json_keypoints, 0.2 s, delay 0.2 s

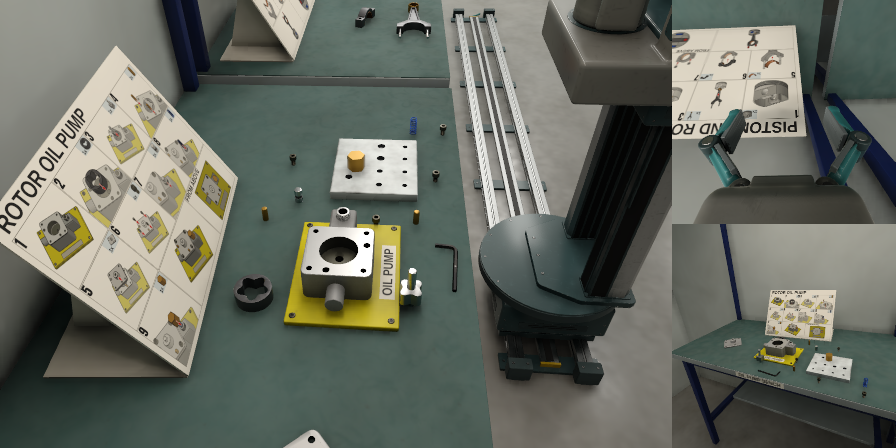R 856 -71 1139, 0 0 -100, -1 100 0, 96. Base. Camera 504 1241 1477, 10 -74 -67, -99 -10 -3
{"arm": {"points": [855.5, -71.1, 1258.9, 856.3, -129.1, 1138.9, 855.3, -13.2, 1138.9]}, "base": [0.0, 0.0, 0.000]}

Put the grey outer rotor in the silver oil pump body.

{"arm": {"points": [779.3, 13.4, 1250.5, 781.3, -44.6, 1130.6, 778.1, 71.3, 1130.5]}}
